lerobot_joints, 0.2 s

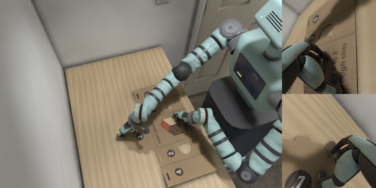R joints 71 3 -32 34 40 -77 64, 655 -25 11, -14 2 -99, 99 -9 -14, 29, tips 13 11 90, 13 68 91, 5 36 62. L joints 40 29 -60 118 51 -84 54, 361 -16 1, 0 0 -100, -63 78 0, 28, tips 13 -11 91, 13 -67 91, 5 -36 62. Torso joints 253. Base. Camera 734 446 1080, -17 -54 -83, -95 31 -1
{"right_j1.pos": 71.0, "right_j2.pos": 2.7, "right_j3.pos": -32.2, "right_j4.pos": 34.1, "right_j5.pos": 40.5, "right_j6.pos": -76.8, "right_j7.pos": 64.3, "right_grip.pos": 35, "right_thumb_x.pos": 13.4, "right_thumb_y.pos": 10.9, "right_thumb_z.pos": 90.5, "right_index_x.pos": 13.2, "right_index_y.pos": 67.7, "right_index_z.pos": 91.4, "right_middle_x.pos": 5.1, "right_middle_y.pos": 36.4, "right_middle_z.pos": 62.1, "left_j1.pos": 40.4, "left_j2.pos": 29.3, "left_j3.pos": -59.6, "left_j4.pos": 118.2, "left_j5.pos": 51.0, "left_j6.pos": -84.1, "left_j7.pos": 54.2, "left_grip.pos": 35, "left_thumb_x.pos": 12.8, "left_thumb_y.pos": -10.9, "left_thumb_z.pos": 90.7, "left_index_x.pos": 13.0, "left_index_y.pos": -67.4, "left_index_z.pos": 91.2, "left_middle_x.pos": 4.9, "left_middle_y.pos": -36.3, "left_middle_z.pos": 62.5, "t1.pos": 253.3, "forward.pos": 0.0, "left.pos": 0.0, "turn_left.pos": 0.0}

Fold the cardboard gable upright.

{"right_j1.pos": 70.5, "right_j2.pos": 2.5, "right_j3.pos": -32.6, "right_j4.pos": 33.2, "right_j5.pos": 39.8, "right_j6.pos": -75.2, "right_j7.pos": 63.8, "right_grip.pos": 36, "right_thumb_x.pos": 13.3, "right_thumb_y.pos": 10.6, "right_thumb_z.pos": 90.3, "right_index_x.pos": 13.3, "right_index_y.pos": 67.7, "right_index_z.pos": 91.4, "right_middle_x.pos": 5.8, "right_middle_y.pos": 36.4, "right_middle_z.pos": 62.1, "left_j1.pos": 39.8, "left_j2.pos": 29.3, "left_j3.pos": -60.0, "left_j4.pos": 117.3, "left_j5.pos": 50.0, "left_j6.pos": -82.5, "left_j7.pos": 53.2, "left_grip.pos": 36, "left_thumb_x.pos": 13.6, "left_thumb_y.pos": -10.4, "left_thumb_z.pos": 91.3, "left_index_x.pos": 13.0, "left_index_y.pos": -67.8, "left_index_z.pos": 92.7, "left_middle_x.pos": 5.3, "left_middle_y.pos": -36.3, "left_middle_z.pos": 62.3, "t1.pos": 252.7, "forward.pos": 0.0, "left.pos": 0.1, "turn_left.pos": 0.0}
